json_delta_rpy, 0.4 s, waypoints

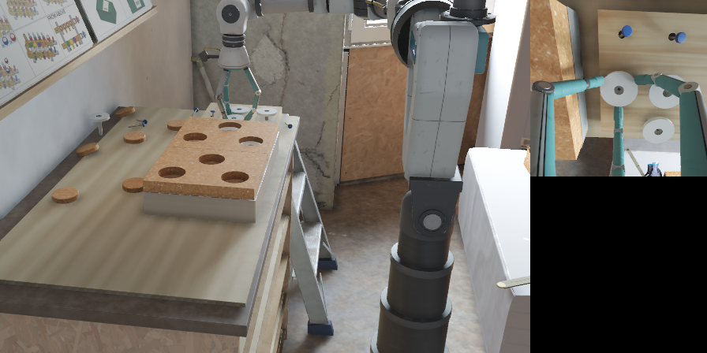R 475 -554 68, 0 0 -100, -47 -88 0, 50, tips 0 -31 199, 28 16 199, -28 16 199. Base. Camera 167 1117 690, 12 -90 -43, -99 -14 1

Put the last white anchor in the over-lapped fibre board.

{"arm": {"position": {"x": 6.8, "y": 25.1, "z": 69.1}, "rotation": {"roll": 0.3, "pitch": -0.6, "yaw": 1.6}, "grip": 0.21, "thumb": {"thumb_x": 0.0, "thumb_y": 9.5, "thumb_z": -1.7}, "index": {"index_x": -14.3, "index_y": -8.4, "index_z": -3.7}, "middle": {"middle_x": 13.7, "middle_y": -7.9, "middle_z": -3.6}}, "base": {"forward": 0.0, "left": 0.1, "turn_left": 0.0}}
